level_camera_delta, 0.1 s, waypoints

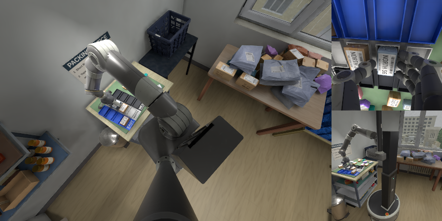R -460 922 426, 13 99 7, -89 9 45, 54, tips 0 -40 176, 30 37 178, 0 38 178, -30 38 178. Base. Camera 984, 0 93 36, 100 0 0

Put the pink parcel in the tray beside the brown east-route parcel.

R500500500500499500501t500500500i500499500m500500500r500500500
